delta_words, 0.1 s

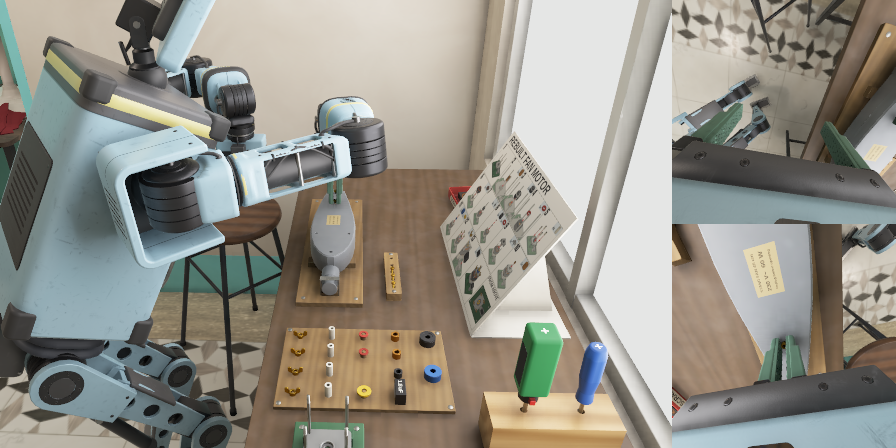R -4 638 1250, 0 100 -1, -100 0 4, 8. L -223 591 1238, 0 100 0, 100 0 -5, 110. Base. Camera 716, 0 49 87, 100 0 0

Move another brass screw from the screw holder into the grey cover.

R up 1 open 12 L right 0 open 1 B500500500
